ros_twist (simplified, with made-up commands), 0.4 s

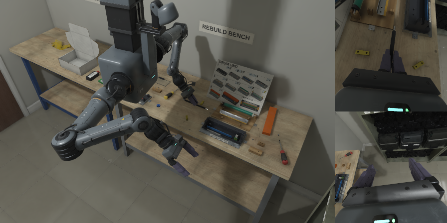R 484 -379 423, 77 0 -64, 0 -100 0, 94. L 240 397 61, 70 -11 -71, -16 -99 0, 11. Base. Camera 690 -1013 1316, -32 67 -67, 91 42 -2

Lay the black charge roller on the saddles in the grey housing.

right_twist: {linear: {x: 0.000, y: 0.000, z: 0.000}, angular: {x: 0.00, y: 0.00, z: 0.00}}
right_gripper: {position: 0.094}
left_twist: {linear: {x: 0.157, y: -0.093, z: 0.084}, angular: {x: 0.00, y: 0.00, z: 0.00}}
left_gripper: {position: 0.000}
cmd_vel: {linear: {x: 0.000, y: 0.000}, angular: {z: 0.000}}
